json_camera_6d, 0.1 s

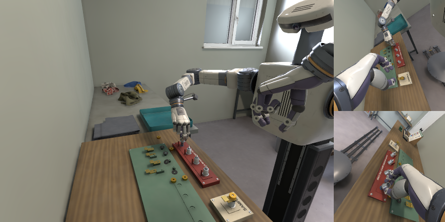R 74 121 801, -3 95 30, 26 30 -92, 12, tips 15 32 124, 25 58 126, 6 60 125, -10 41 61, -21 40 56. L 250 28 400, -1 94 34, 54 29 -79, 25, tips 15 -27 124, 24 -67 125, 6 -67 125, -10 -40 66, -21 -39 59. Base. Camera 457, 0 -94 -35
{"right": {"position": [0.074, 0.121, 0.801], "rotation": [0.966, -0.049, 0.254, 0.257, 0.299, -0.919], "gripper": 0.012, "thumb": [0.015, 0.032, 0.124], "index": [0.025, 0.058, 0.126], "middle": [0.006, 0.060, 0.125], "ring": [-0.010, 0.041, 0.061], "little": [-0.021, 0.040, 0.056]}, "left": {"position": [0.250, 0.028, 0.400], "rotation": [0.839, -0.182, 0.513, 0.545, 0.291, -0.786], "gripper": 0.025, "thumb": [0.015, -0.027, 0.124], "index": [0.024, -0.067, 0.125], "middle": [0.006, -0.067, 0.125], "ring": [-0.010, -0.040, 0.066], "little": [-0.021, -0.039, 0.059]}, "base": [0.000, 0.000, 0.000]}

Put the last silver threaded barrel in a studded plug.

{"right": {"position": [0.074, 0.122, 0.801], "rotation": [0.930, -0.086, 0.358, 0.367, 0.285, -0.885], "gripper": 0.000, "thumb": [0.016, 0.036, 0.124], "index": [0.023, 0.055, 0.125], "middle": [0.006, 0.059, 0.125], "ring": [-0.010, 0.040, 0.062], "little": [-0.021, 0.039, 0.056]}, "left": {"position": [0.250, 0.028, 0.400], "rotation": [0.839, -0.182, 0.513, 0.545, 0.291, -0.787], "gripper": 0.025, "thumb": [0.015, -0.027, 0.124], "index": [0.024, -0.067, 0.125], "middle": [0.006, -0.067, 0.125], "ring": [-0.010, -0.041, 0.065], "little": [-0.021, -0.039, 0.059]}, "base": [0.000, 0.000, 0.000]}
